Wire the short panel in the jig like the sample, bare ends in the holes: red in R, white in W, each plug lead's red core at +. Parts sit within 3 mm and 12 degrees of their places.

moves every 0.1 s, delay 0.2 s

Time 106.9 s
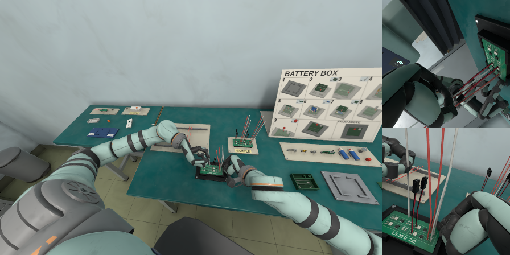C548 R521627311448584517521493598000t518537568i514542605m505537563e598602235 L509607311598520500500500600000t515466590i516457591m506463554e401593303 E529539

hold
L500500499499500501500
L501502499498501501500
L501503499
hold
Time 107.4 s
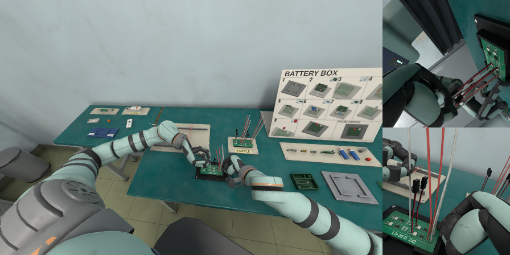C548 R521627311448584517521493598000t518537568i514542605m505537563e598602235 L509608311598521499500502600000t515466590i516457591m506463554e402593304 E529539

hold
hold
L500500499
L500502499
L501502499
L501502499
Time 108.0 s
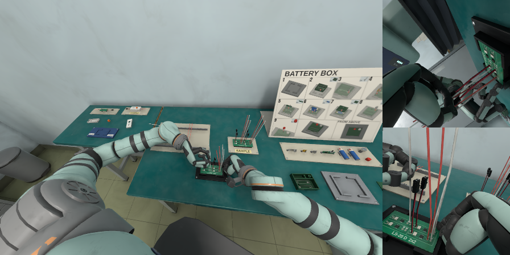C548 R521627311448584517521493598000t518537568i514542605m505537563e598602235 L509610310598521499501502600000t515466590i516457591m506463554e403594304 E529539

hold
hold
Lt500497498i500502499
Lt500499500i500501500
Lt500501500i500499500
Lt500502500
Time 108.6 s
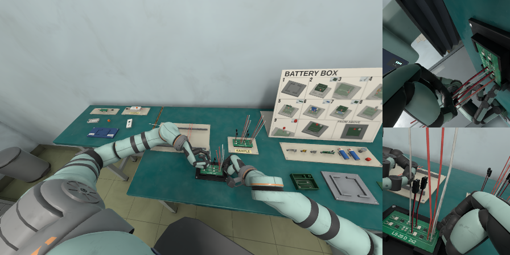C548 R521627311448584517521493598000t518537568i514542605m505537563e598602235 L510610310598521499501502600000t515466590i516456591m506463554e403594303 E529539

Lt500503500i500498500
Lt500504500i499495500m500501502
Lt500502500i499495500m500500505
Lm500501506
L498499500t500501500m500500505
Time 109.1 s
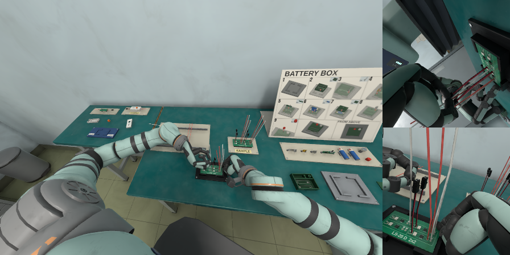C548 R521627311448584517521493598000t518537568i514542605m505537563e598602235 L510610310598521499501502600000t515470590i516453592m506463555e403594303 E529539

L486497501500500502500m500500502
L473495503500501505500m500500502
L462494508501502511500
L456494513501503516500e478463503
L453495516501504518500m499500501
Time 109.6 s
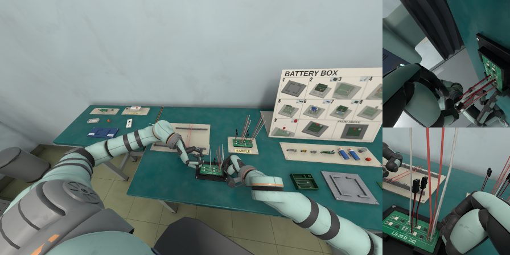C548 R521627311448584517521493598000t518537568i514542605m505537563e598602235 L501610312596527498501502600001t514471590i515450592m506464561e398590302 E529539

L453496519501504518500
L454497522501503518500
L455498523501503518500
L456499525501504519500
L457500527502504519500
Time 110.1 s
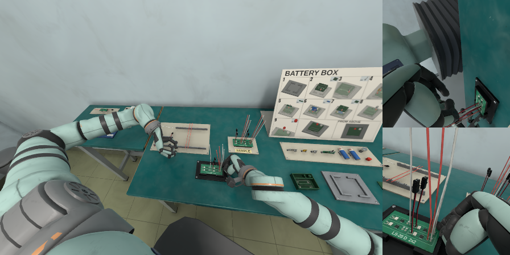C548 R521627311448584517521493598000t518537568i514542605m505537563e598602235 L475609322582557494507501600001t514471590i515450592m505464562e388567304 E529539

L460501529503504519500
L463502530503504521500
L467503531503504522500
L472504531504504523500
L479506530505504524500
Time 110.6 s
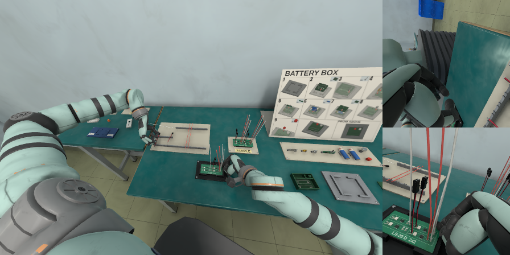C548 R521627311448584517521493598000t518537568i514542605m505537563e598602235 L451611338556582491513501599001t514471590i515450592m505464562e390555308 E529539

L486507529505505525500
L493509526506505526500
L499510522506505525500
L502510516506504522500
L504509509506503518500
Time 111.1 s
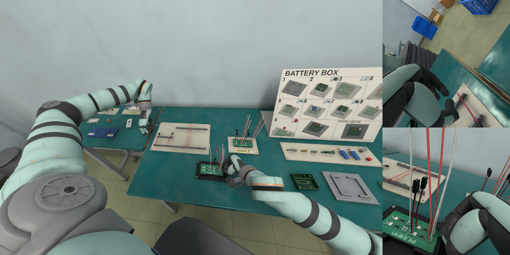C548 R521627310448584517521493598000t518537568i514542605m505537563e598602235 L441616353514599496521501598001t514471590i515450592m505464562e402555319 E529539

L504508505504503512500
L503508502502502507500
L502504501
hold
hold
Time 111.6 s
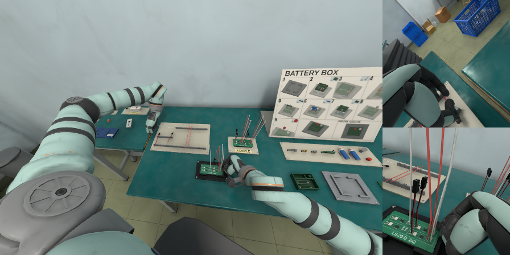C548 R521627310448584517521493598000t518537568i514542605m505537563e598602235 L441621358490599502526500597001t514471590i515450592m505464562e411557325 E529539

hold
R500498500
R500497500
R501497500501500500500i499510501
R501497500i499510501
Ri499509501
Ri499507501
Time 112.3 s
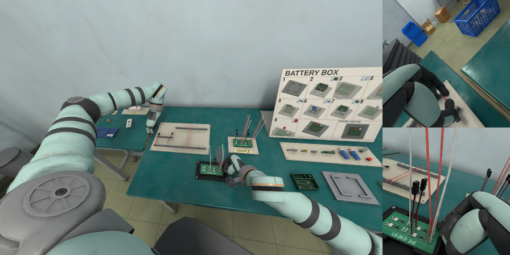C548 R521627310448584518521493597000t518537568i514544606m505537563e598602235 L442621358490599502526500597001t514471590i515450592m505464562e412558325 E529539

Ri500496499
R500498497i501494498 B501501500
R499498494i501494498 B504501500
R499499492i501497499 L500499499 B507502500
R500500491 B509503500
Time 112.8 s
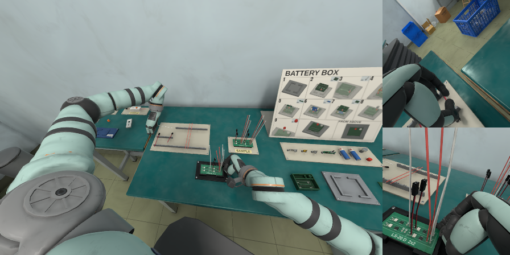C548 R521626310448584518521492597000t518537568i514542605m505537563e598602235 L442621358490599503526500597001t514471590i515450592m505464562e412557325 E529539

R499499488i500501501 B510504500
R498498486 B512504500
R497498485e503501494 B513505500
R498499484 B513505500
R498499485 B513505500
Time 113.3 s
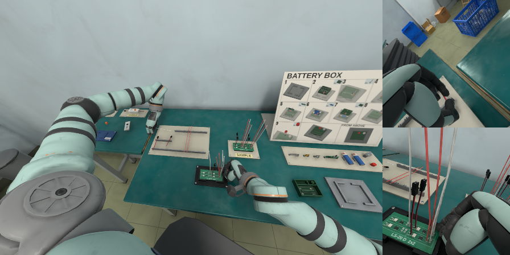C549 R523628300448584517520492598000t518537568i515539604m505537563e602606227 L444623354490599502525500597001t514471590i515450592m505464562e415560320 E529539

R498499485 B513505500
R499499486 B512504500
R499498488 B511504500
R499499489 B509503500
R499499492 B506502500
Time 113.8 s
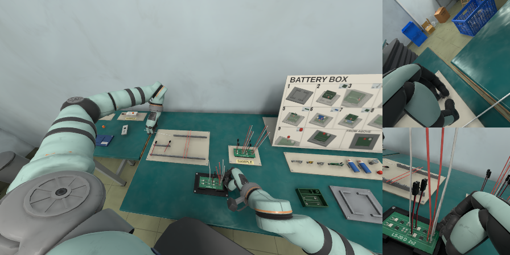C548 R519626293448584518521492598000t518537568i515540604m505537563e599606223 L441622355490599502525500597001t514471590i515450592m505464562e411558321 E529539

R499498495 B504501500
hold
R500499498
hold
hold
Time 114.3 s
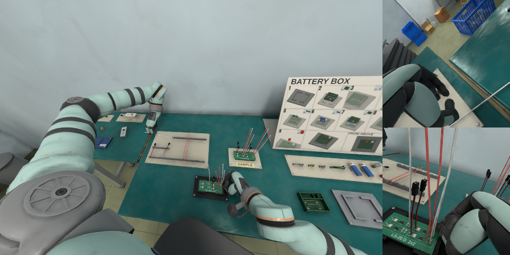C548 R519626290448584518522492597000t518537568i515540604m505537563e599606220 L442621355490599503526500596001t514471590i515450592m505464562e412557322 E529539

hold
R500500498 L501505502
L502511505
R500500498 L502514505
R500500498 L502515504
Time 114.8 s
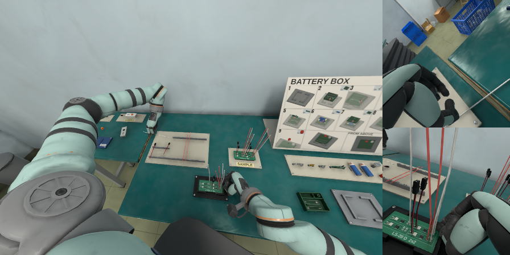C548 R520627293448584518521492598000t518537568i515540604m505537563e600606224 L443624359490599502525500597001t514471590i515450592m505464562e415559325 E529539

R500500499 L501514502
R500500500 L500510500501499500500
R500500501 L500507499
Ri499501500 L500504499
R501500500 L501502499
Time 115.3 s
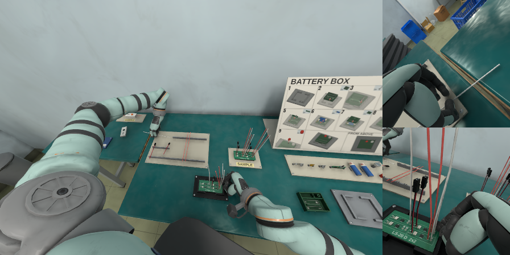C548 R520627293448584518521492598000t518537568i515539604m505537563e600607224 L443631360490599502525500597001t514471590i515450592m505464562e417563326 E529539

Ri499502501 L501500499
Ri499503501
Ri499503501
hold
Ri499502501
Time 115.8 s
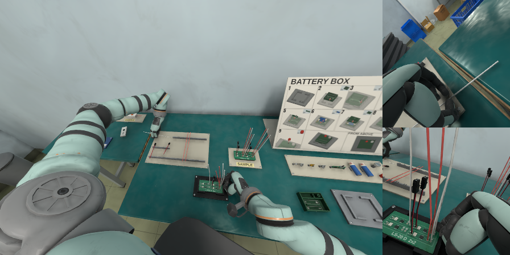C548 R520627294448583518521492598000t518537568i515538604m505537563e600606224 L443633360490599503524500597001t514471590i515450592m505464562e418564326 E529539

hold
hold
Ri499504501 L500498498
L500497498
R500500499i499503501
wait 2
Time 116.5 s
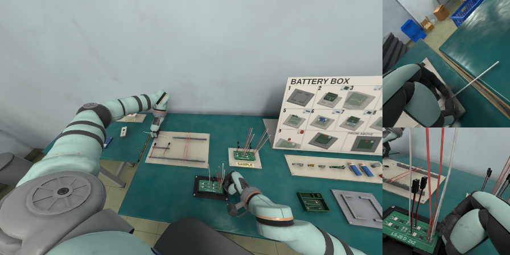C548 R520627294448583518521492598000t518537568i515539604m505537563e600606224 L443632360490599503525500597001t514471590i515450592m505464562e418564326 E529539

Lt500497500i500503500
Ri499503501 Lt500495500i500505500
Li501505500
Lt500496500i501505499
L500499499t500497500
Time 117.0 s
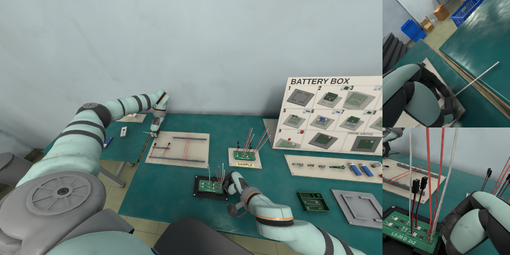C548 R520627294448583518521492598000t518537568i515540604m505537563e600606224 L443632360490599503524500597000t514468590i515453592m505464562e418564326 E529539

L500500499t500497500i500503500
L501501499t500499499i500502499
Ri499504501 L501501499t501498498i501503499m500500498
Lt501497497i501503498m501500497
hold
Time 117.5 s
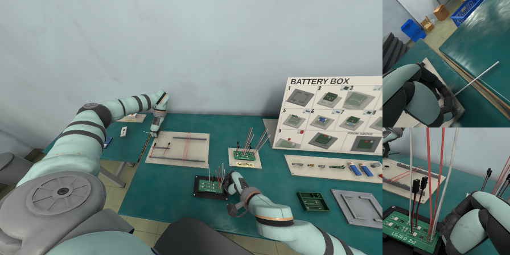C548 R520627294448583518521492598000t518537568i514540605m505537563e600606224 L443633361490599503524500597000t514466591i516457591m505464562e418564326 E529539

Lm500500497
Lm500500497
Ri499505501 L500500498
L500499498m500500497
L500495499
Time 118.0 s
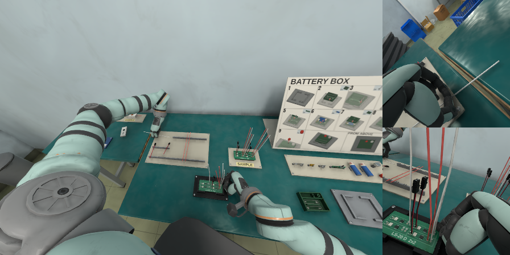C548 R520627294448583518521492598000t518537568i515540604m505537563e600606224 L443633360490599503524500597000t515466590i517457590m505464557e418565326 E529539

Ri499506501 L500490499500501500500i500502500m500499498
L500484499t500497499
L500481498
L500480498
Ri498507502 L500482499
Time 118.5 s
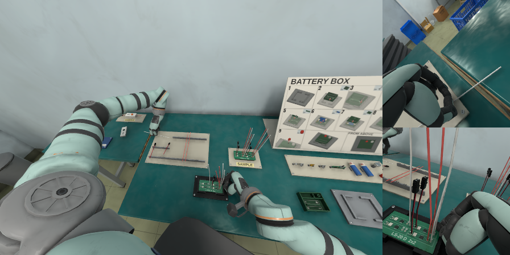C548 R520627294448584518521492598000t518537568i515540604m505537563e600606224 L443627360490599503525500597000t515466590i517457591m505463554e416561326 E529539

L501489499
hold
Ri499504501 Lt501498499i500501499m500500501
hold
Lm500500502
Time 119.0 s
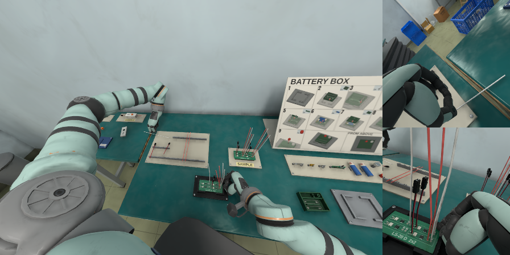C548 R520627294448583518521492598000t518537568i514542605m505537563e600606224 L443623360490599503525500597000t515466590i517457591m505463554e416558326 E529539

hold
Ri499503501 L499497497t500499500m500500502
L499496495t500501500i500498500m500501503
L499495493t500504501i499495501m500500505
L499495492t500504501i499494501m500500505
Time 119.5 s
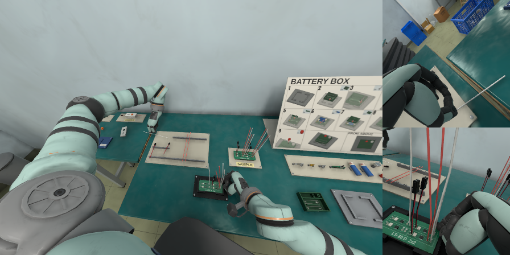C548 R520627294448583518521492598000t518537568i514541605m505537563e600606224 L443623360490599503525500597000t515466590i516457591m505463557e415558326 E529539

L499496494
L499497497t500502500
hold
hold
Ri499503500
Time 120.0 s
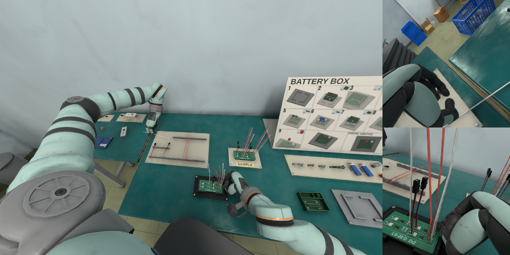C548 R520627294448583518521492598000t518537568i514541605m505537563e600606224 L442621358490599503525500597001t515470591i516450592m505463562e413557325 E529539

Ri499502500
L501500499
L502505501
L502511503500501500500
L501515504500502500500
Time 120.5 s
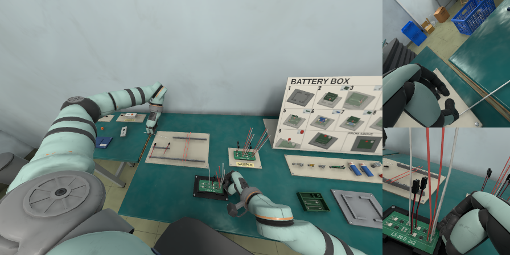C548 R520627294448583518521492598000t518537568i514542604m505537563e600606224 L443622358490599503525500597001t515470590i515450592m505463562e413557325 E529539

Ri500501500 L501516502500502500500
Ri499500500 L501513501
Ri500499500 L501509500
Ri500498500 L501506499
Ri500497499 L500504499
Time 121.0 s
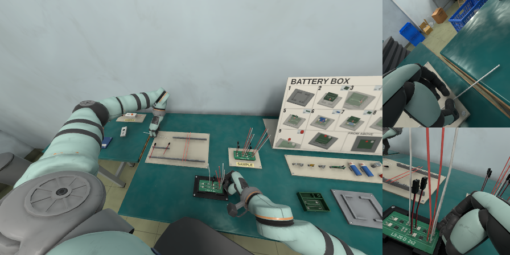C548 R520627294448584518521492598000t518537568i514541604m505537563e600606224 L443630360490599502527500596001t515471590i515450592m505463562e417562326 E529539

Ri500496499 L500502498
Ri501496498
Ri501496498
hold
Ri500498499
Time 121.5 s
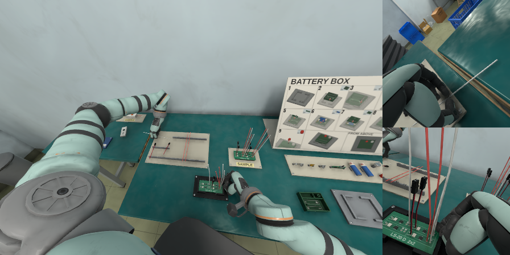C548 R520627294448584518521492598000t518537568i515537603m505537563e600606224 L443633360490599503527500596001t515470590i516450592m505463562e417564326 E529539

hold
Lt500499500i500501500
Ri500502501 Lt500495500i500505500
Ri499503502
Ri499504502 Li501505500
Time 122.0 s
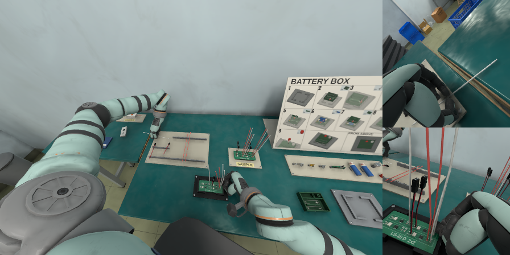C548 R520627294448584518521492598000t518537568i516534602m505537563e600607224 L443633359490599503527500596001t515470591i516451592m505463562e417564326 E529539

L500499499t500496500i501504499
Ri499504501 L500500499t500500499i500502499
Ri499505502 Lt500498498i500504498m500500498
Ri499506502 L501501499t500497498m500500497
hold
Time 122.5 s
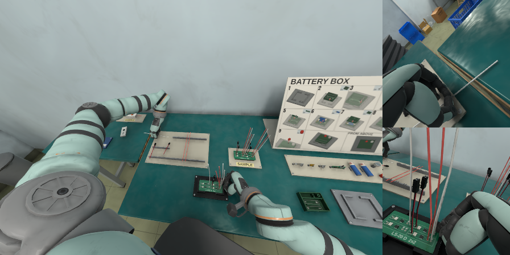C548 R520627294448584518521492598000t518536568i515537604m505537563e600607224 L443633360490599503527500596000t515466590i516456592m505463562e417564326 E529539

Lm500500497
hold
hold
L500496500500501500500m500500497
L500491500
L501485499
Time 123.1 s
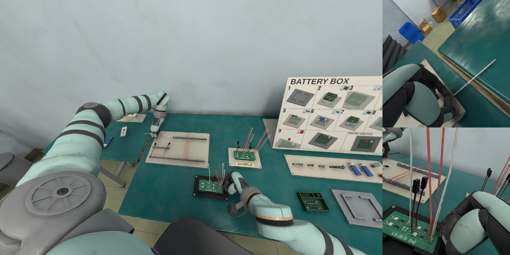C548 R520627294448584518521492598000t518537568i515540605m505537563e600606224 L443633360490599503528500596000t515466590i516456592m506463558e418564326 E529539

Ri499504501 L501481499
L500480499
Ri499504501 L500482498
Ri499505501 L501488499
hold
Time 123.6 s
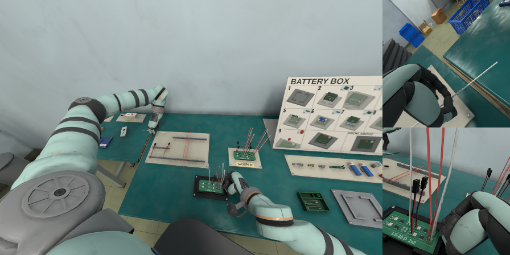C548 R520627294448584518521492598000t518537568i515540604m505537563e600606224 L443624360490599503528500596000t514466590i516456592m506463555e416558326 E529539

Ri499506502
hold
L500498498500501501500
Ri499505501 L502493497501505501500
Ri499504501 L504487496501510500500
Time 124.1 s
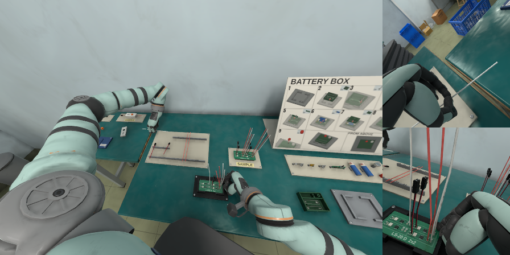C548 R520627294448584518521492598000t518537568i514541605m505537563e600606224 L443623360490599503528500596000t514466590i516456592m506463555e416557326 E529539

L508486493500517500500
L511488490500522500500
L514491487500524500500
L517493485500525501500
L519495483500525501500
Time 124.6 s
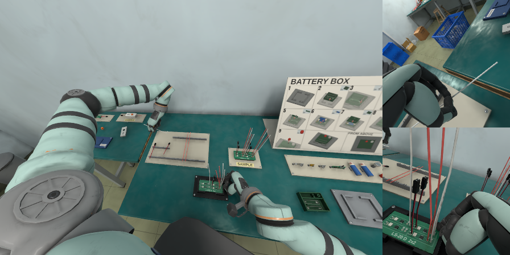C548 R520627294448584518521492598000t518537568i514541605m505537563e600606224 L448618356491599507559499581000t514466590i516456592m506463555e416551326 E529539

Ri499504501 L521498482500524500500
L521500482500524500500
L520501482500524500500
L520503483500524500500e514495506
L519505484500524500500e516493506
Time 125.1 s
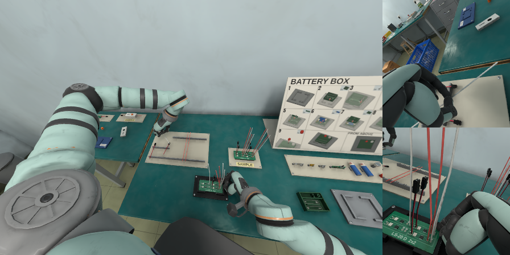C548 R520627294448584518521492598000t518537568i514541605m505537563e600606224 L458617348494599511587500548000t514466590i516456592m506463555e419549328 E529539

L517507485500524500500
L514508487500524500500
L510509490500521500500
L507508494500517500500
L504508497500511500500e506499502
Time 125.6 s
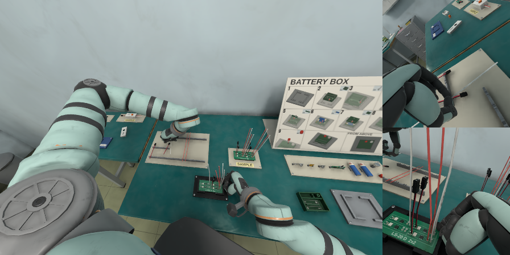C548 R520627294448584518521492598000t518537568i514541605m505537563e600607224 L467622340499599513600500504000t514466590i516456592m506463555e426548331 E529539

L502508498500506499500e506499502
L501508498
L500508499500500500500
L500507499
L500505499
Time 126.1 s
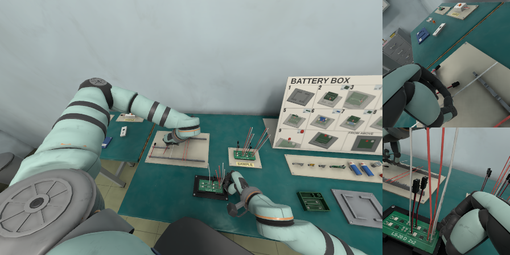C548 R520627294448583518521492598000t518537568i514541605m505537563e600606224 L469627339502599513599500489000t514466590i516456592m506463555e429548332 E529539

L500502499
L500500499
L500500499
hold
hold
